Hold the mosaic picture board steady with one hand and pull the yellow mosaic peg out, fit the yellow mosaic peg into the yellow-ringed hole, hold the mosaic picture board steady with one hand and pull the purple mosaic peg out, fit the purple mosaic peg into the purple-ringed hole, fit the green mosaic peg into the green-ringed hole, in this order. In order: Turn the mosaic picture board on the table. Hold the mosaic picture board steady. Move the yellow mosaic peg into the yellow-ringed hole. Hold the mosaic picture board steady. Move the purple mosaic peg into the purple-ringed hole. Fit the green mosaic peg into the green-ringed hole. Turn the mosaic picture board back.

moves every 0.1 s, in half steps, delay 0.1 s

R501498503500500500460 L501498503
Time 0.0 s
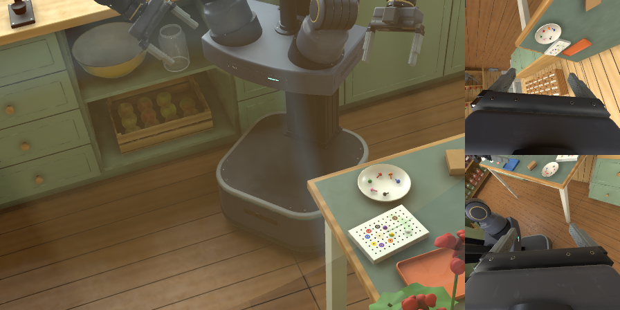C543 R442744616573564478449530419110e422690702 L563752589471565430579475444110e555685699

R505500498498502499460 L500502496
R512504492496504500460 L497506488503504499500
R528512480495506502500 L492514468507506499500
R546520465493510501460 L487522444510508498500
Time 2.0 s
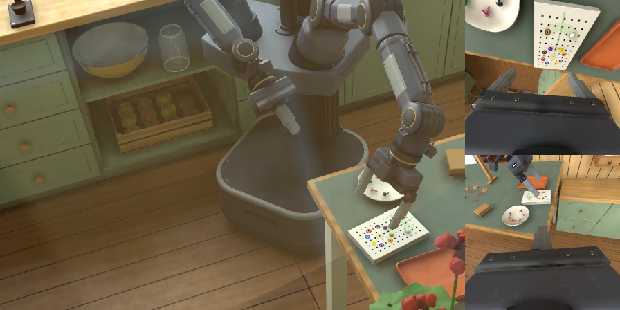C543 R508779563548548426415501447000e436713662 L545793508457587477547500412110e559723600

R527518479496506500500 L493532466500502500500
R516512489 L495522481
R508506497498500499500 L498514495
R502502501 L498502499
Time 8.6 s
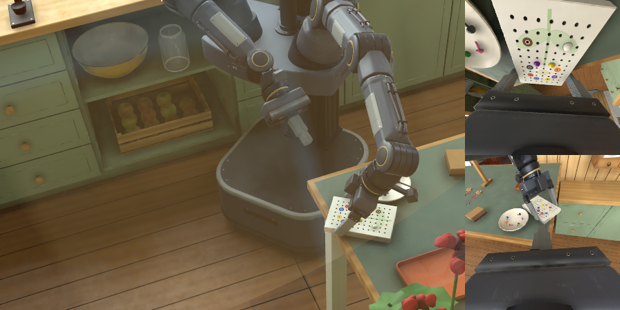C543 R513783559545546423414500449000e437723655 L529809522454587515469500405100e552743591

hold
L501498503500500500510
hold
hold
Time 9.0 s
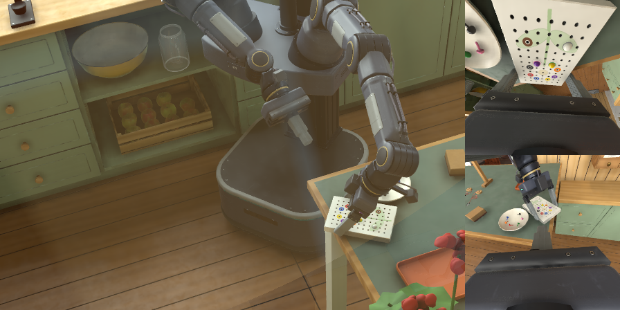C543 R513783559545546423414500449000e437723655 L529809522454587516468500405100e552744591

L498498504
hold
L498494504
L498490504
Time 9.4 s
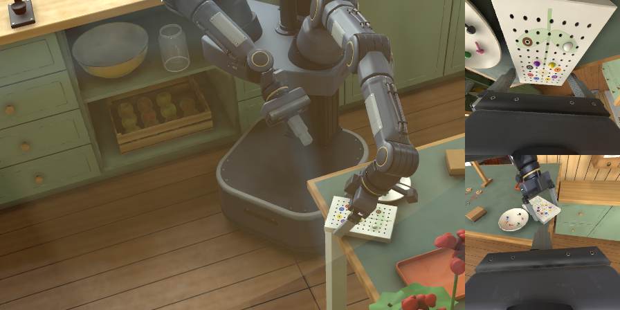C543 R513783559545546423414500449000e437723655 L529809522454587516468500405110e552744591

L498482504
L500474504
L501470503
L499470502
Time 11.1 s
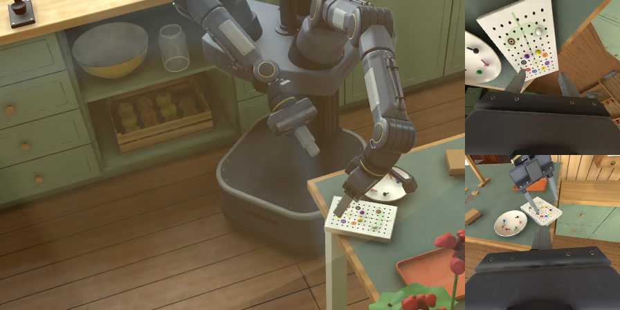C543 R517787551545546423414500449000e445725652 L531799520460592501437473427061e553729596

R525526452 L510488491458550486462
R525524452 L508488491459550484500
R523520458 L508490492460550483500
R521516466 L509492493460550481500
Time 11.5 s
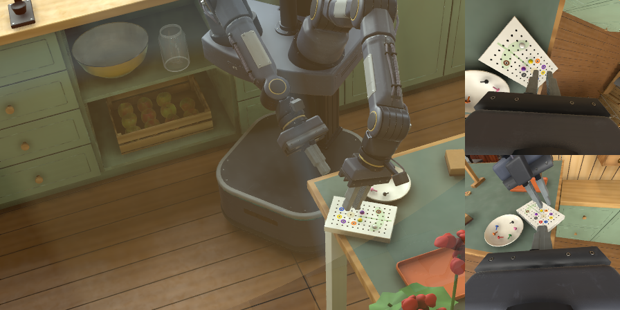C543 R523793540545546423414500449000e466729650 L533797517467593485413464466016e555720601

R513516475 L509492493464550478500
R509514484 L509492493465548476500
R506508492 L509494495465548474500
R502504496 L509496495468546473500
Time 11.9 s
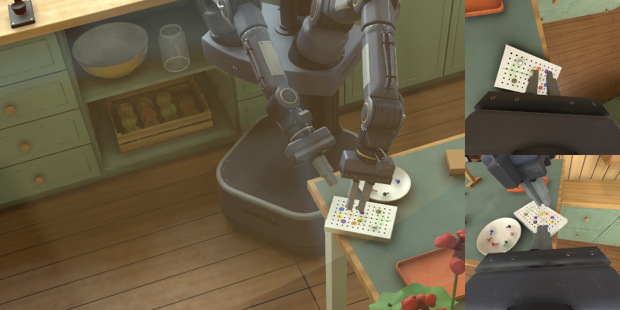C543 R526796535545546423414500449000e478738650 L535796516474592471403476510016e557714606

R500502500 L508498497472542475500
R499502502 L507500499477534477500
L504502500487520486500
R498500504 L502500501494508493500
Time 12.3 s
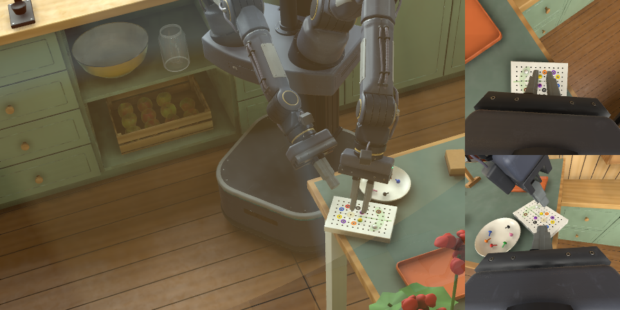C543 R526797534545546423414500449000e479740649 L537797515481590460408498540016e558711609

R498500504 L502500501
hold
hold
L498498504
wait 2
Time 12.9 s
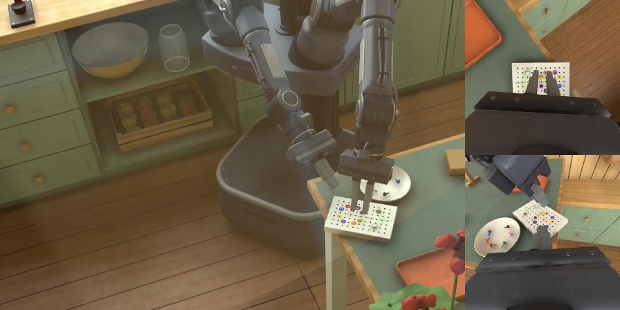C543 R526797534545546423414500449000e479740649 L537797514482589459409500541016e558711609

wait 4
R502500501 L499504502
R503506497 L502510501
R508520492 L502520501
R511528490 L502528501
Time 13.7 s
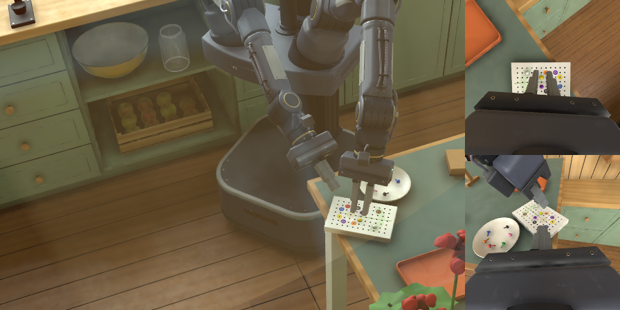C543 R527798533545546423414500450000e480741649 L537799514482589459409500541016e558711608

R509528495 L499528502
R504520500 L499520502
R499514502 L500510504
R498512504 L500508504
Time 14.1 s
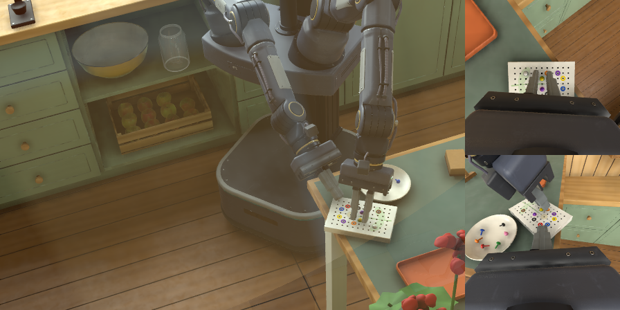C543 R529804532545546423414500449000e482749648 L537804514482589459409500541016e559714606

R498508506 L499504502499502502500
R499510506500500500500
hold
hold
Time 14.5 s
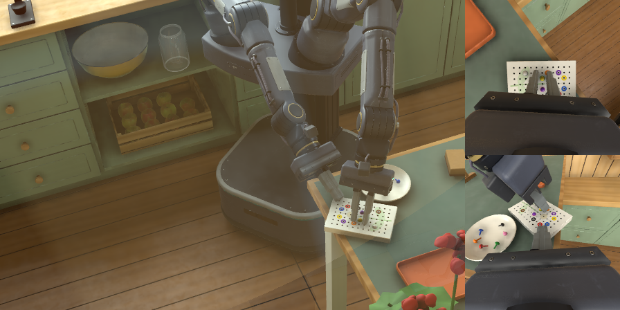C543 R528805531545544422414500450000e481750647 L537805514481589459409500542016e559715606

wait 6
R499512506 L500498500
R499518506
R499520506
R497522507 L501498503
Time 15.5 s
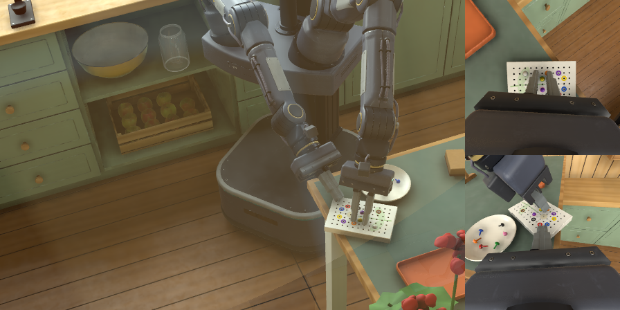C543 R529805531545544422414500450000e481751647 L537806514481589459409500542016e559715606

hold
hold
L499498502500500500484
R497526507
R497528507
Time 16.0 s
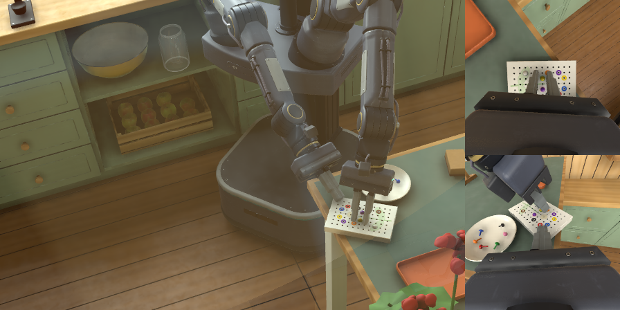C543 R529805531545543422414500450000e481751647 L537806514481589459409499542016e559715606

R497532507
R497534507 L501500503
R497536507
R496538509
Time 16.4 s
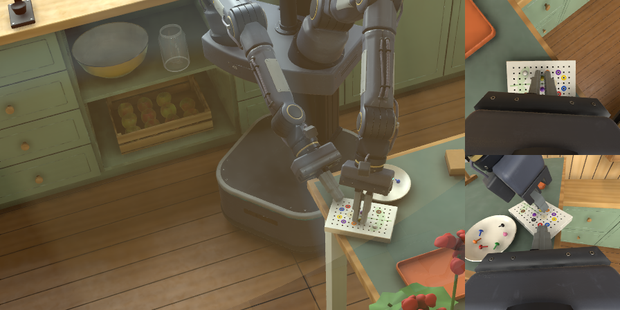C543 R529805531546543422414500450000e481752647 L537805514481589459409500542009e559715606

hold
L499500502
R496540509
hold
hold
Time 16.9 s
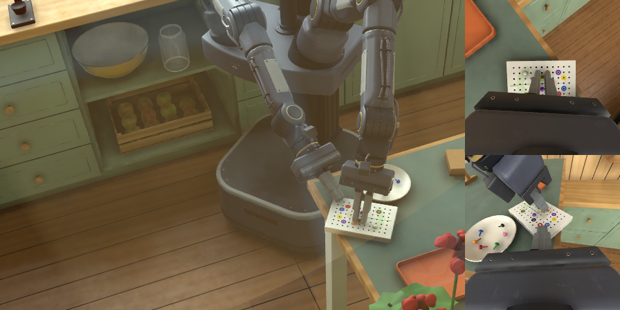C543 R529805531546542422414500450000e480752647 L537805514481589459409500542009e559715606

L499494502
L499490502
L499482502
L498478504
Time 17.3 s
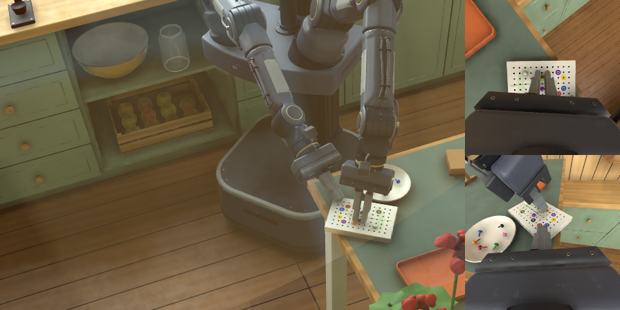C543 R529805531546542421414500450000e480752647 L537805514481589459409500542009e559715606

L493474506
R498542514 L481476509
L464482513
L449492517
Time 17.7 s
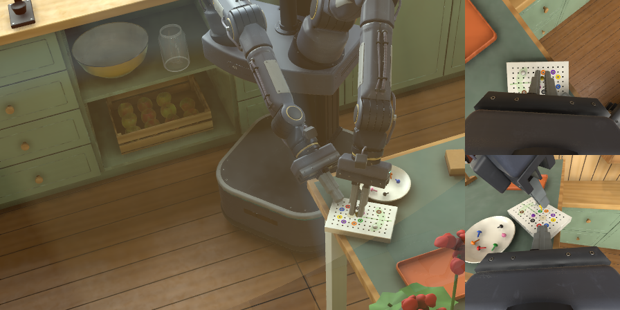C543 R528805530545541421413500450000e480753647 L535800515480589459409499542009e558712608

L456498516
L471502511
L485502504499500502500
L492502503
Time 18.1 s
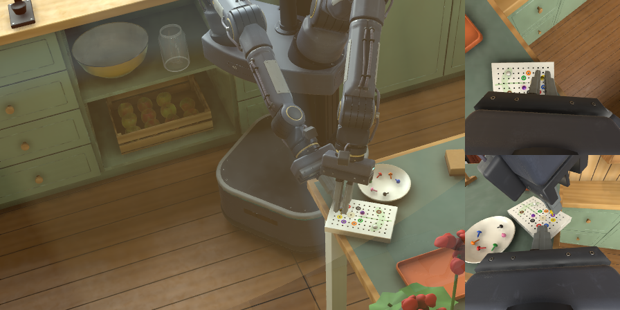C543 R528805530545541421413500450000e480753647 L527800518480589459409499542008e554710608

hold
L499500502
hold
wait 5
L500496500503500497500
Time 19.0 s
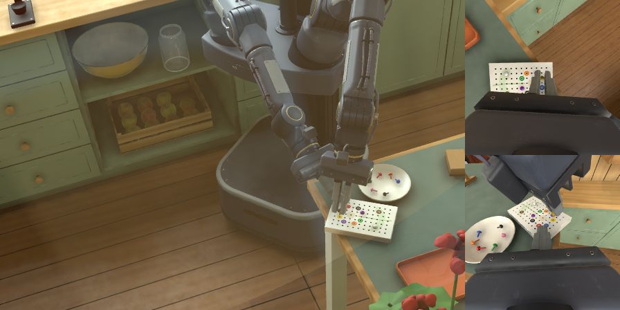C543 R528805530545541421413500450000e480753647 L526801518480589459409499542008e554710608

L500494500506500496500
L499496502511500494500
L501500503517500492500
L499502502514498493500
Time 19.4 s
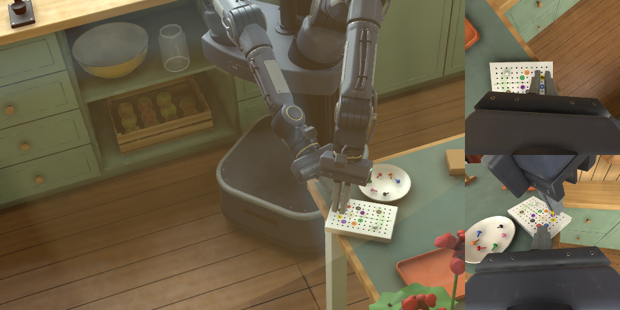C543 R528805530545541421413500450000e480753647 L526800518483592465409499542008e552711607

L499504502509498495500
L499502502505500498500
L500500500
hold
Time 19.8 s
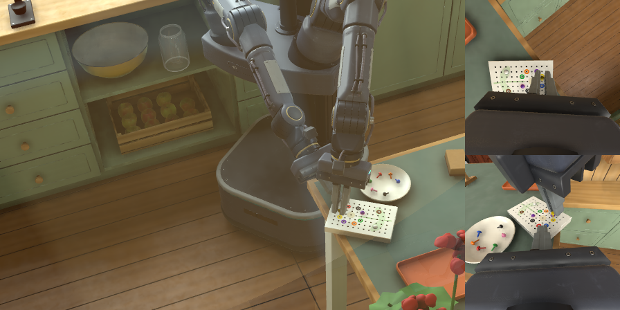C543 R528805530545541421413500450000e480753647 L526801518486595471409499541008e550713605

hold
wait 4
L499500502501500498500
L499506502503500499500
L499508502503500499500
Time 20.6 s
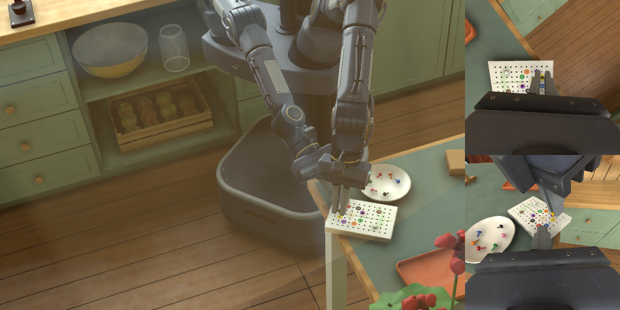C543 R528805530545541421413500450000e480753647 L526801518486595471409500541008e549714605

L502506501503500499500
L499504502
L499506502
L499506502
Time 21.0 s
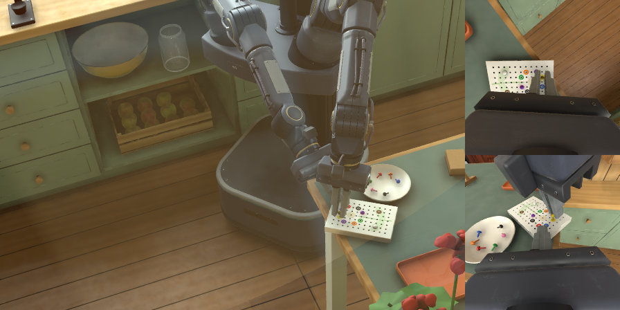C543 R528805530545541421413500450000e480753647 L526803518487595473409499541008e549715604

L501508503
L501510503
L499510502
L499510502
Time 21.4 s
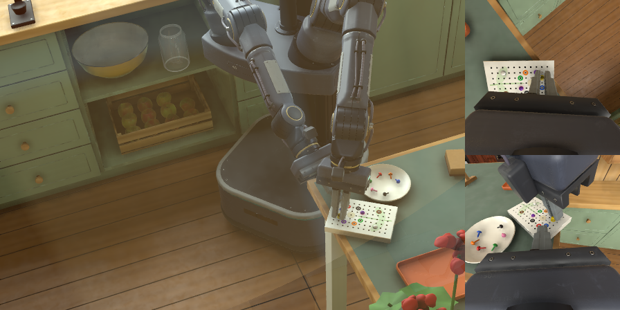C543 R528805530545541421413500450000e480753647 L526805518487595473409499541008e549715603

L499510502
L499508502
hold
L499502502
R498544514 L499500502
L499498502
hold
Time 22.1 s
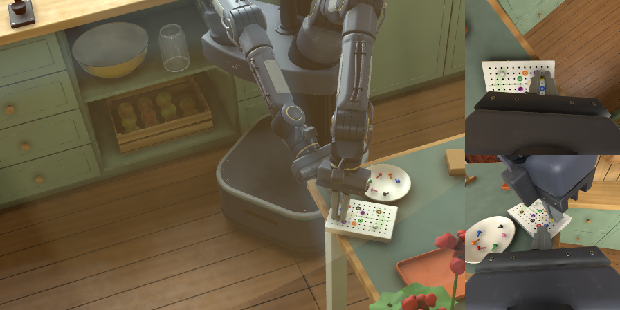C543 R528805530545541421413500450000e480753647 L526806518487595473409499541009e549716603

hold
L499498502500500500510
L499498502500500500507
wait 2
L500496500
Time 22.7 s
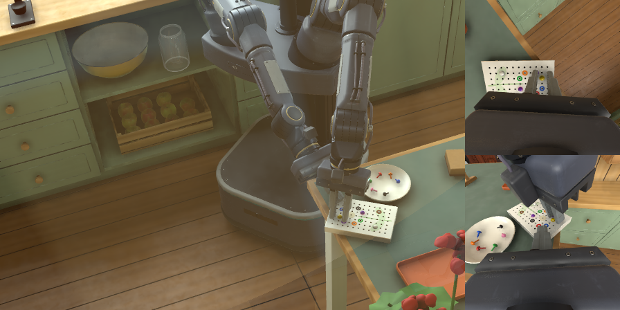C543 R528805530545541421413500450000e480753647 L526806518487595473409499542019e549716603

L500492500
L506486502
L512480503496500500500
L530482506489500504500
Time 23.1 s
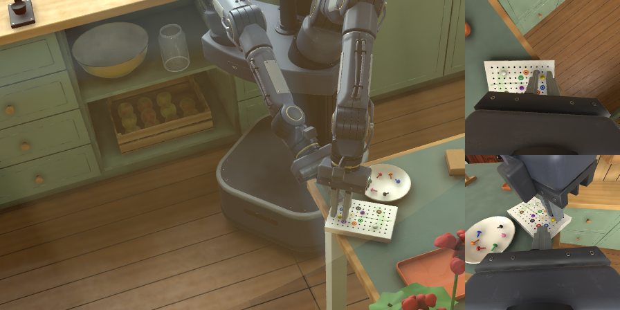C543 R528805530545541421413500450000e480753647 L527804518487595472409499541016e549715603

L553488508483500508500
L561498509483500508500
L545508506487500505500
L526516505492500503500
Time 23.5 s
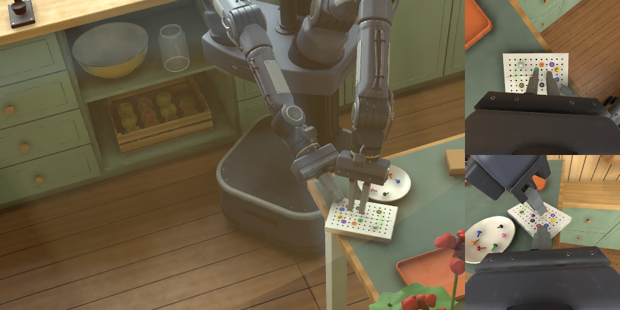C543 R529805530545541421413500450000e480753647 L537802519482591462409500541016e557711608

L510514502
L502510501
hold
hold
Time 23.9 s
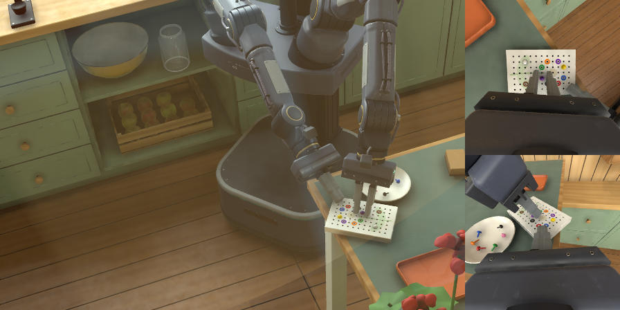C543 R528805530545541421413500450000e480753647 L539805520482590460409500542016e560711609

L499500502
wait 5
L500500500
hold
hold
L500500500498500499484
hold
L500500500500500500500
